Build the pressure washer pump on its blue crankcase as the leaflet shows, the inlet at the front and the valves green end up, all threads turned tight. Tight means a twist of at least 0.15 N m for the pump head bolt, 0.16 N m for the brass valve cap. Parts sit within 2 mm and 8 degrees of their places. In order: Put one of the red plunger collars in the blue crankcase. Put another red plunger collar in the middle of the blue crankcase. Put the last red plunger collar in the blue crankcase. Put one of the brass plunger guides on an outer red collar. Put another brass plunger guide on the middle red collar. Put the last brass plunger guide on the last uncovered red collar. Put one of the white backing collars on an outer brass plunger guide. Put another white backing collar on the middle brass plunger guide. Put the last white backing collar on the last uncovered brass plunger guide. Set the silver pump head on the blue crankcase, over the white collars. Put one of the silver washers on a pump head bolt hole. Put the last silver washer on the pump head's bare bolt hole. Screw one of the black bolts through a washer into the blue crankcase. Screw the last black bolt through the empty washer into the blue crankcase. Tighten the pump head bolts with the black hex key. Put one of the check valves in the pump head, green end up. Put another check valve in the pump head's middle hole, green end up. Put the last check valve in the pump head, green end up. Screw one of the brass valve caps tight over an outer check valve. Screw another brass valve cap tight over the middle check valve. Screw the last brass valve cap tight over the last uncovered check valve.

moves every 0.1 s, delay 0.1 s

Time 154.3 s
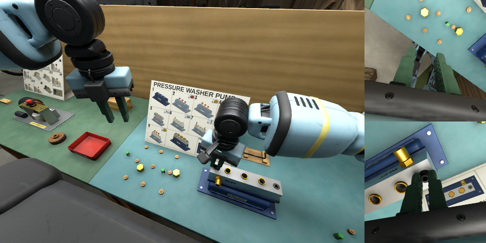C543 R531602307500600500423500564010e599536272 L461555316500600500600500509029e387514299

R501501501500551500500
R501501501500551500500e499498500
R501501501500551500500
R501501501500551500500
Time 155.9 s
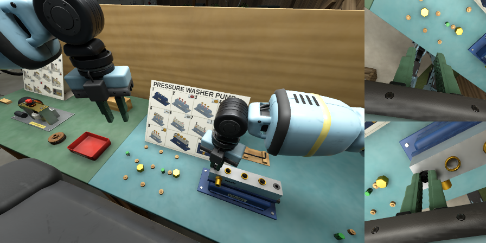C543 R531601307500600500578500437010e598532272 L461555316500600501600500509029e387514299

R502501501500551500500e499496500
R502501501500551500500
R502501501500548499514
R502501501500530499500
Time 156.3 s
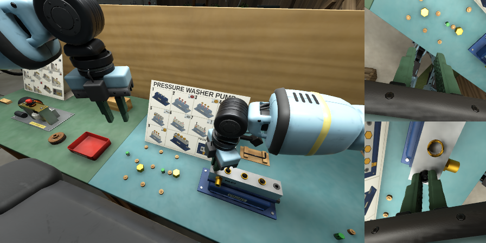C543 R531601307499600500511500401010e598530272 L461555316500600500600500509029e387514299

hold
hold
R499499500500500500500
hold
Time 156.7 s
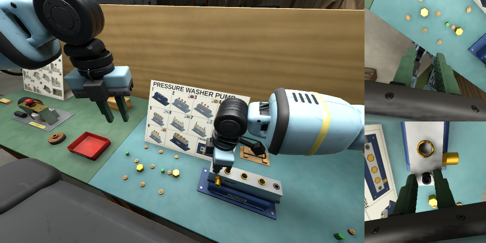C543 R531602307500600500485500401024e598530272 L461555316500600500600500509029e387514299

hold
hold
R500493499
R503485497500499500503
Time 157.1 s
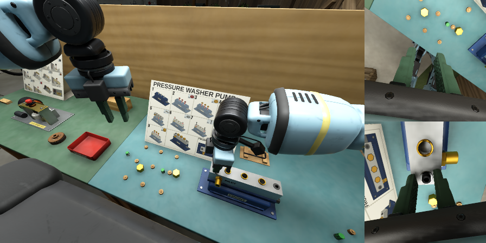C543 R531601307500600500485500401024e598530272 L461555316500600500600500509029e387514299

R516482492500494500500e516487489
R531484484500488500500e529488480
R545488477500479500500e541493470
R553493472500470500500e547498461
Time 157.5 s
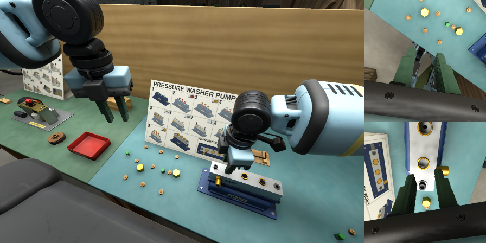C543 R541594302500600500499500400027e605526267 L461554316500600500600500509029e387514299

R556498470500465499500e548503455
R557499470500463499500e544506451
R558502469499462499500e541509446
R558503470500461499500e536508441
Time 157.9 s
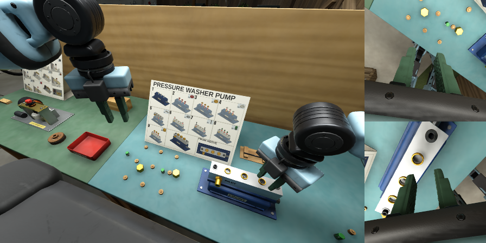C543 R565592289500600501550501413027e625526247 L460555316500600500600500509029e387514299

R556506470500461499500e529510440
R555507471499462499500e523512440
R553508472499463499500e517513441
R552508473499463499500e512514442
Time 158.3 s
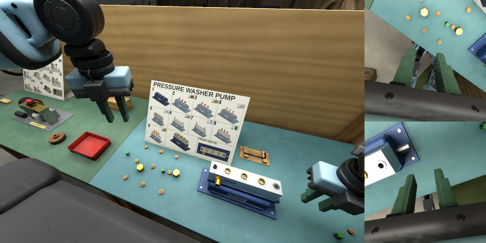C543 R590595276500600501590501456027e639531220 L461555316500600500600500509029e387514299

R551508473500464499500e506513444
R549508474500465499500
R549508475500465499500
R549508474499465500500
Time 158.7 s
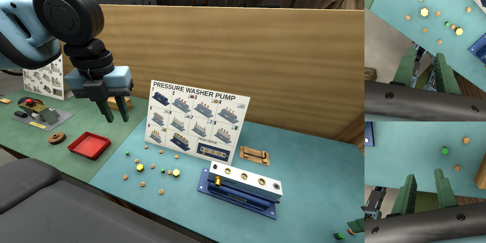C543 R613599264500600502600500509027e643537195 L461555316500600500600500509029e387514299

R549508474499465499500
R549510475500465499500
R548512475500465499500
R543514477499467499500
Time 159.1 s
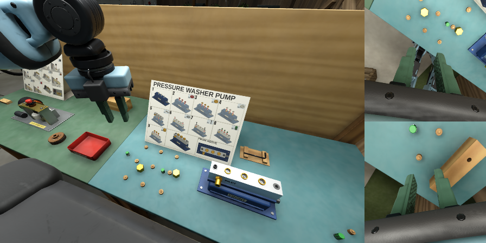C543 R634603252499600501581500558027e640541177 L461555316500600500600500509029e387514299

R537518481499470499500
R525518488500478499500
R512515494500486499500
R503508498500493499500
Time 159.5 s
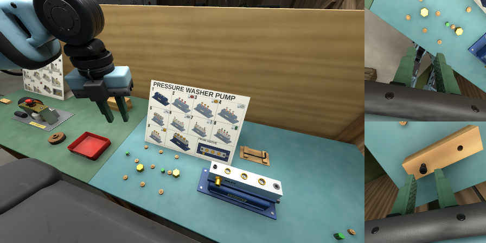C543 R648610245500600500553500585027e638543170 L461555316500600500600500509029e387514299

R500503500
hold
R500500500500500500500
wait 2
R499504500
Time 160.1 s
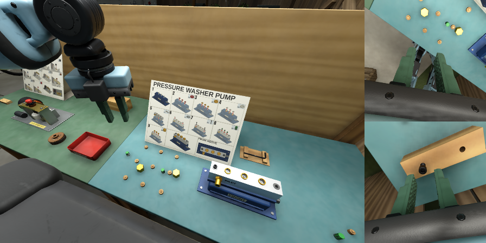C543 R649612244500600500550500587027e638543170 L461555316500600500600500509029e387514299

R497509499
R497511499
R499511499
R500510500
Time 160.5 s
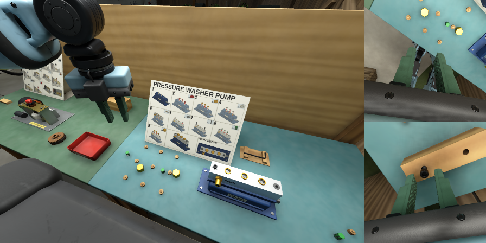C543 R648614244500600500550500587027e638543170 L461555316500600500600500509029e387514299

R500507500
R500503500
hold
R500500500500500500473
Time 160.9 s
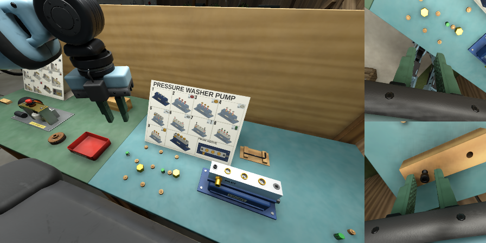C543 R648618244500600500550500587027e638543170 L461555316500600500600500509029e387514299

hold
hold
hold
hold
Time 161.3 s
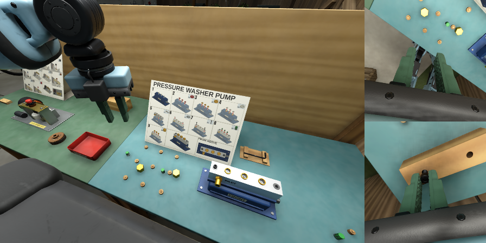C543 R648618244500600500550500587012e638543170 L461555316500600500600500509029e387514299

hold
R500493500
R500484500e497502495
R499475500e497502494
R498469501500498500500e497502496
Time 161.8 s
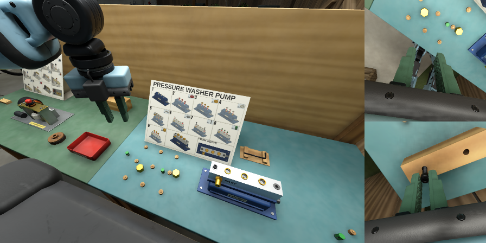C543 R648614244500600500550500587012e637543169 L461554316500600500600500509029e387514299

R493465505500490501500
R484467510500481501500
R473470517500472501500
R465476522500465501500
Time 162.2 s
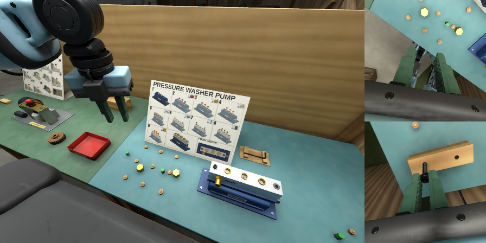C543 R644600246499600501536500593012e637543170 L461554316500600500600500509029e387514299

R461481525500461502500
R461484525500460502500
R461485525500460501500
R461485525500459501500e505487540
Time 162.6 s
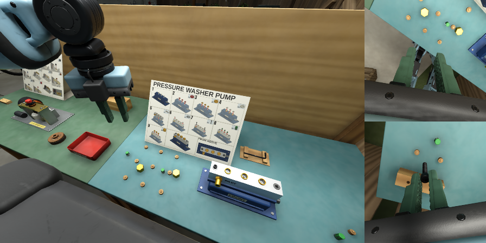C543 R626590258497600499472500596012e641539181 L461554316500600500600500509029e387514299

R462486525499460501500e504484539
R462486525500460500500e501485541
R462488525500460500500e498485543
R461490525500460500500
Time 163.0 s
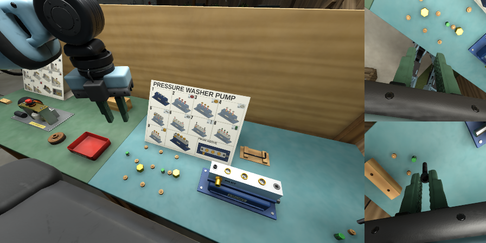C543 R608584269498600497421500561012e642533199 L461555316500600500600500509029e387514299

R461494526501460500500
R461498525501460500500
R461501525502460500500e488493542
R461505525502461501500e485495542
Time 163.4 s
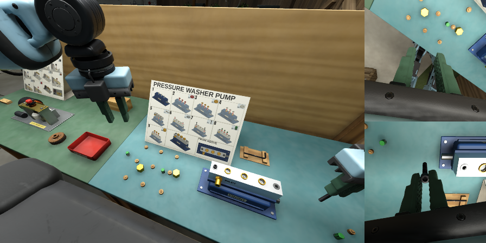C543 R591582281500600497400500504012e639529219 L461555316500600500600500509029e387514299

R466506522502466501500e486499535
R473505518502472501500e487500528
R481504512501481500500e491500519
R489502507501488500500e494499511
